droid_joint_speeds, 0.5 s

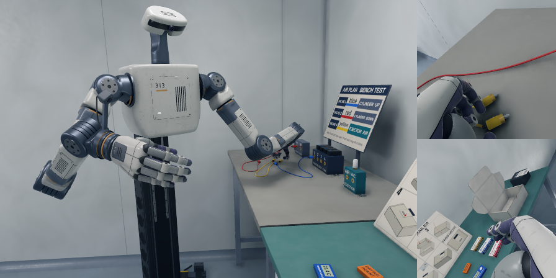R joints 16 36 1 109 -107 53 -126, 588 -220 294, 22 93 -31, 97 -24 -3, 96, tips 15 -12 123, 21 106 124, 4 106 125, -13 107 122, -28 104 102. L joints 25 23 98 81 -68 -89 103, 7 717 19, -13 28 -95, 92 40 0, 16, tips 17 -25 107, 17 -68 107, 7 -43 74, -10 -40 66, -21 -39 60. Torso joints 802. Base. Camera 1140 -496 442, -83 53 -18, 55 83 -4

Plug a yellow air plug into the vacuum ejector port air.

[0.00, 0.00, 0.00, 0.00, 0.00, 0.00, 0.00, 0.00, 0.000, 0.000, 0.000, 0.000, 0.000, 0.000, 0.000, 0.000, 0.000, 0.000, 0.000, 0.000, 0.000, 0.000, 0.000, -0.01, 0.04, 0.03, -0.15, 0.00, 0.03, 0.11, 0.84, 0.000, 0.000, 0.000, 0.000, 0.000, 0.000, 0.000, 0.000, 0.000, 0.000, 0.000, 0.000, 0.000, 0.000, 0.000, 0.000, 0.000, 0.000, 0.000]
